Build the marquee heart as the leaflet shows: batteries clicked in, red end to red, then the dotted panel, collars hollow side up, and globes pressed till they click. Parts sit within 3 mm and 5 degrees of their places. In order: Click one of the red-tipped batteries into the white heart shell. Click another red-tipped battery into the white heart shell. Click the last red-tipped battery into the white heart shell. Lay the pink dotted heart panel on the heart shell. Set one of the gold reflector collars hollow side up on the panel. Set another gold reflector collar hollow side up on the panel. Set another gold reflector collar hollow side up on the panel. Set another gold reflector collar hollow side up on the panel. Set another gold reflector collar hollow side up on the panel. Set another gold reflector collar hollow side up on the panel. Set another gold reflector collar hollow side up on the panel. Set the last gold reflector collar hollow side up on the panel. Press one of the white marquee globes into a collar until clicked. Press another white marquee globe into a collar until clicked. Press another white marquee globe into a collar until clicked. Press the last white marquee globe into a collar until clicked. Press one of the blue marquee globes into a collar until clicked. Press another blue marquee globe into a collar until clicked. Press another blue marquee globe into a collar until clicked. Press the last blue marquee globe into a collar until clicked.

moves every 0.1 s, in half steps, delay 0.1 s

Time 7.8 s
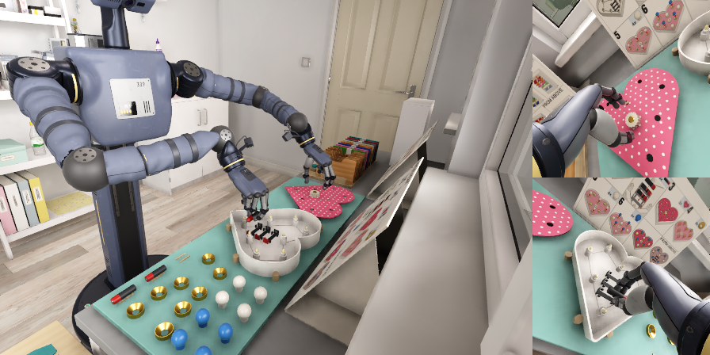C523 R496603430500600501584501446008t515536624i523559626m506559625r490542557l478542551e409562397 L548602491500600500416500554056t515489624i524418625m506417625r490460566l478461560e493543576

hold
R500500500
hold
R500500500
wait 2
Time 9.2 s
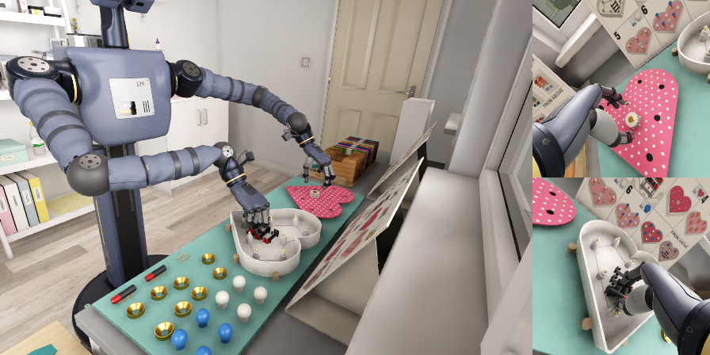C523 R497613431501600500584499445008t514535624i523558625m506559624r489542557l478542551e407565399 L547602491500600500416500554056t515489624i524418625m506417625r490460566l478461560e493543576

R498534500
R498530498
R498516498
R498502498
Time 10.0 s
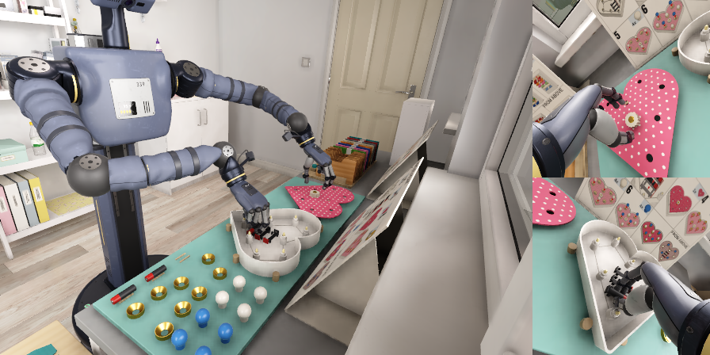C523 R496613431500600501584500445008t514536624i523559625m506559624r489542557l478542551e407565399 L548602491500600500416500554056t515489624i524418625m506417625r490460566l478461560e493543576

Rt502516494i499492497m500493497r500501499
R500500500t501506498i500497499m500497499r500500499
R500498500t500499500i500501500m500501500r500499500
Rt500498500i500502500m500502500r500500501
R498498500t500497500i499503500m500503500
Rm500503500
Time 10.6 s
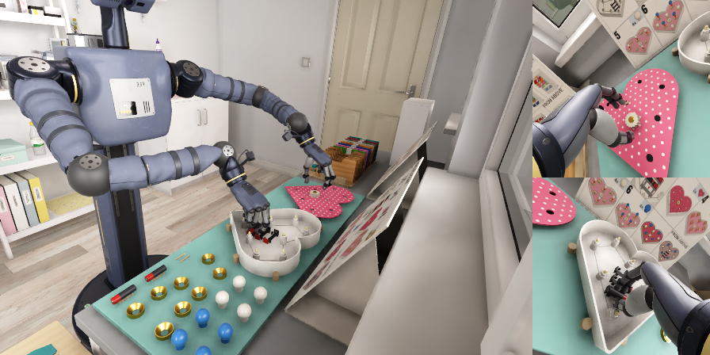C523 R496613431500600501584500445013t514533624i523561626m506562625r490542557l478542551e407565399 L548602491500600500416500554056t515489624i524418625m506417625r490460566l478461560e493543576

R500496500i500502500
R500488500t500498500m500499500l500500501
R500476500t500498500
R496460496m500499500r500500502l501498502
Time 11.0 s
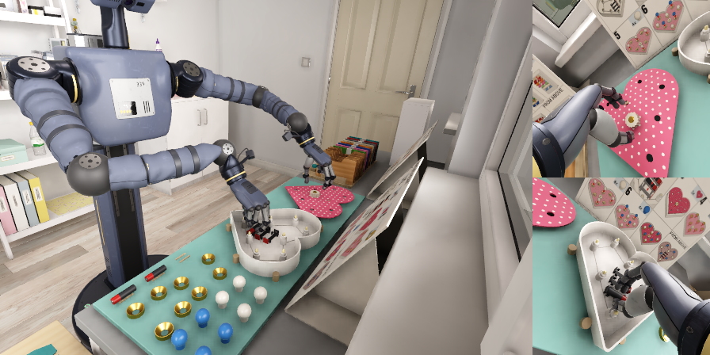C523 R496610431500600501584500445016t514531624i523563626m506562625r490543557l478542552e408564398 L548602491500600500416500554056t515489624i524418625m506417625r490460566l478461560e493543576

R489448491m500501500r500498506l500499502
R464456470r500499504l501498505e477480461
R438470448r500500504e448486441
R426484437r500500502l501500502e430496438
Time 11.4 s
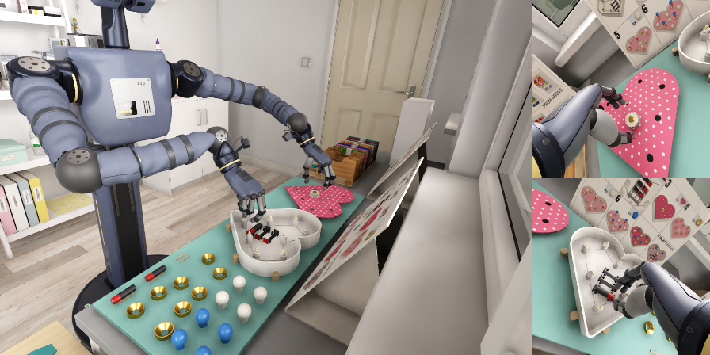C523 R489601424501600500584500445018t514530624i523563626m506563625r490541562l478540556e402561390 L548602491500600500416500554056t515489624i524418625m506417625r490460566l478461560e493543576

R421496433t501500500r500500502l500500502e420500441
R421502433r500500502e416498445
R422500435r500500502
R422500437l501500502
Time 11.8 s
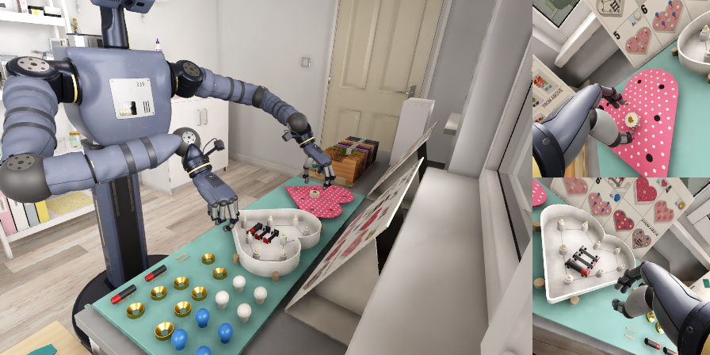C523 R470600408501600501584500445018t515530624i523563626m506563625r490541565l478540558e383560378 L548602491500600500416500554056t515489624i524418625m506417625r490460566l478461560e493543576

R422500435r500499501
R421500433e404480466
R424500435e404474472
R424502437e400474478
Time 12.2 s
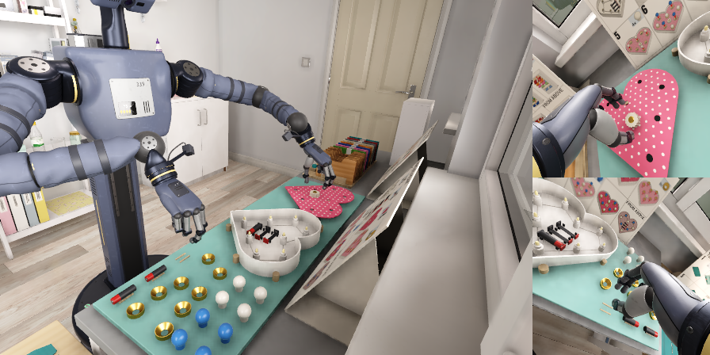C523 R453600393500600501584500445018t515530624i523563626m506563625r490541566l479540559e362557370 L548602490500600500416500554056t515489624i524418625m506417625r490460566l478461560e493543576

R426504439e405474486
R443510452498500500500e427480495
R464516470
R483512487
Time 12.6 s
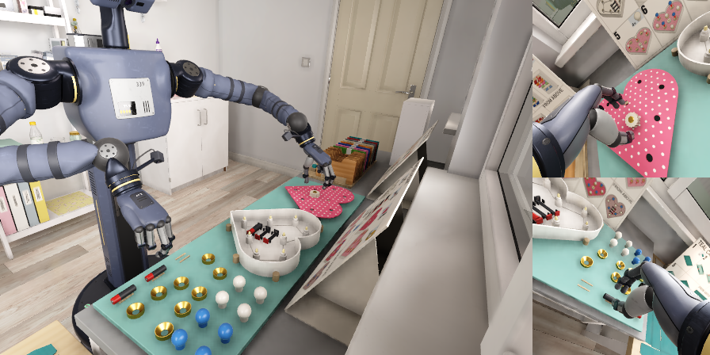C523 R442603384500600500584500445018t515530624i523563626m506563625r490541566l479540559e346553368 L548602490500600500416500554056t515489624i524418625m506417625r490460566l478461560e493543576

hold
hold
hold
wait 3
R504522494t500496500i500504499m500504500
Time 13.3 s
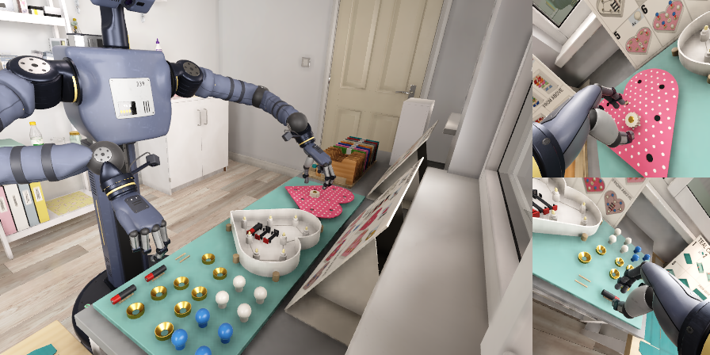C523 R442603384500600500584500445018t515530624i523563626m506563625r490541566l479540559e345553368 L548602491500600500416500554056t515489624i524418625m506417625r490460566l478461560e493543576

R505542490500498502500
R503548492i500503500
R502542494
R500530498
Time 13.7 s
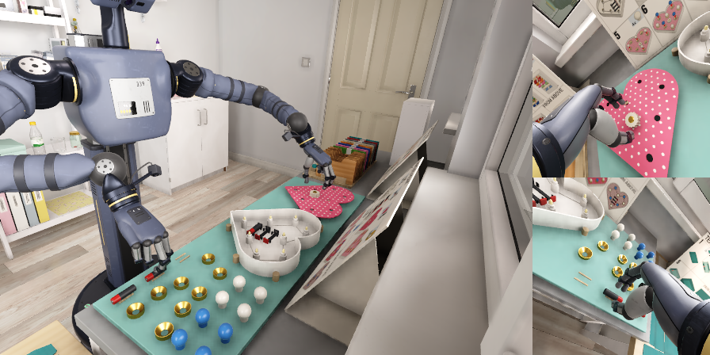C523 R443612382499600500584501446025t515527624i523567625m507567625r490541566l479540559e345556370 L548602490500600500416500554056t515489624i524418625m506417625r490460566l478461560e493543576

R500516500
R500508500
hold
hold
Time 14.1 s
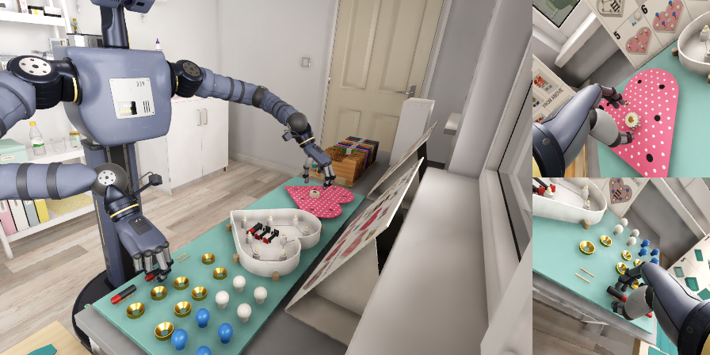C523 R443614382500600500584500446025t515527624i523567625m507567625r490541566l479540559e345557370 L548602491500600500416500554056t515489624i524418625m506417625r490460566l478461560e493543576

Rt500505500i500495500m500496500
hold
Rm500496500
Rt500504500i500494499m500496500
Rt500503500i500494499m500496500
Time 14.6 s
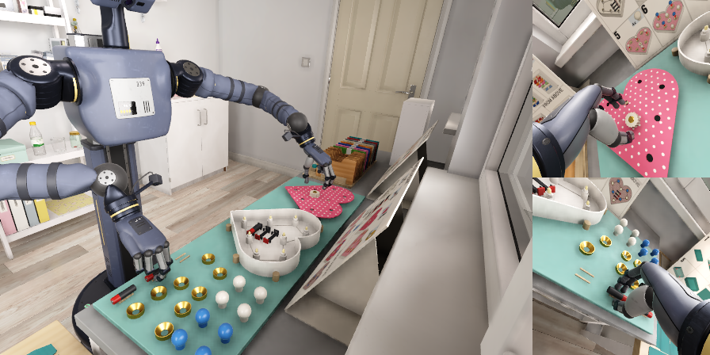C523 R443614382500600500584500446017t515531624i523563626m506563625r490541566l479540559e345557370 L548602491500600500416500554056t515489624i524418625m506417625r490460566l478461560e493543576

Rt500503500i500495500m500496500
Rt500504500i500501500m500501500
Rt500504500i500501500
Rt500506498i499496499m500496499
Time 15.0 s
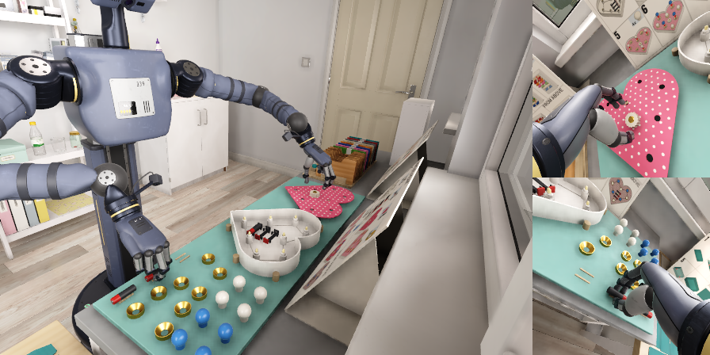C523 R443614382500600500584500446012t515534625i524561626m507561625r490541566l479540559e345557370 L548602491500600500416500554056t515489624i524418625m506417625r490460566l478461560e493543576

Ri499493499r500500498l500500498
R500498498t501506498i499492498m499494498r500500497
R500488500t501505498m499495498l500500497
R500472502t501506498r500500498
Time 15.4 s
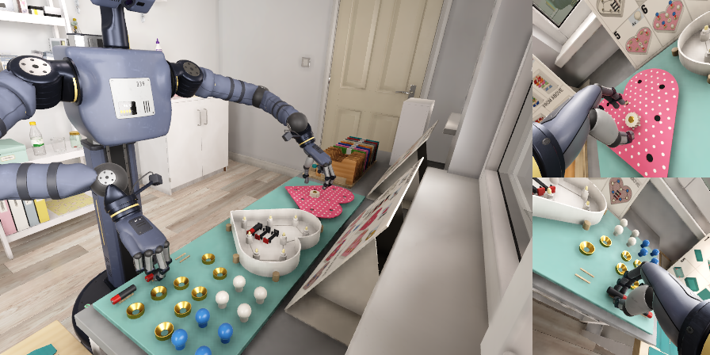C523 R443613382499600500584501446010t515534624i524559626m506560625r490541563l479540557e345557370 L548602490500600500416500554056t515489624i524418625m506417625r490460566l478461560e493543576

R502456502t501508498r500501498l500500498
R517448511t501510497r500501498
R542446529t501511497m500496498r500501498l500501498e552492493
R565458548t502512496i499494498m500495498e578502497
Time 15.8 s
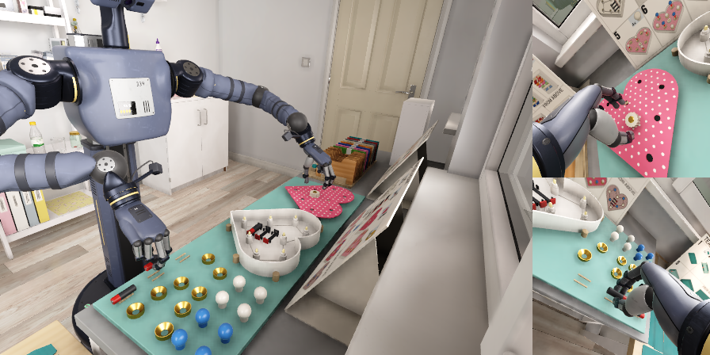C523 R447603386500600500584500446009t515534624i524559625m506559625r490541561l478540555e351554369 L548602490500600500416500554056t515489624i524418625m506417625r490460566l478461560e493543576

R578480557e597514510
R582496561t502514496i499492498m500494498r500500498l501500499e601520519
R582500561500500500500e602518527
R582500561t502516495i498491497m499493497l500500499e596514532
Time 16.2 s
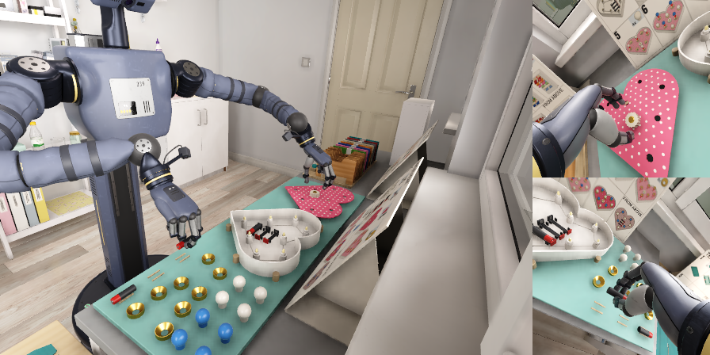C523 R465601399499600500584501446009t515535624i524559626m507559625r490542559l479540554e373558373 L548602491500600500416500554056t515489624i524418625m506417625r490460566l478461560e493543576

R582498561t502518494i498490496m499491496r500501498l500501499
R582500561
R582500561t503520493i498488496m500490496l500501499
R582500561t503521492r500501499l500500499
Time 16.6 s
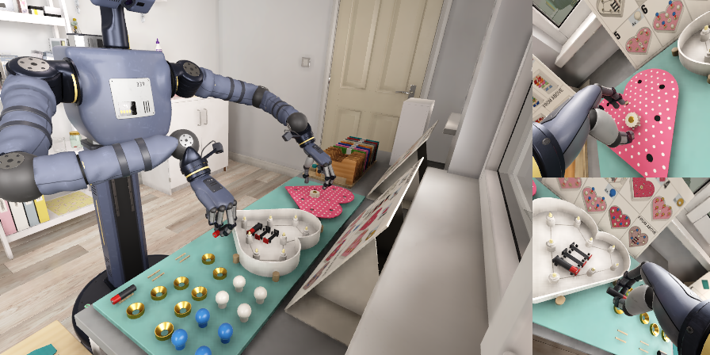C523 R483601412499600500584501446008t515535624i524558626m506559625r490542558l478541553e393560383 L548602491500600500416500554056t515489624i524418625m506417625r490460566l478461560e493543576

R582498561e582492557
R574502555e570490556
R561508546e553496551
R542514531e535502538
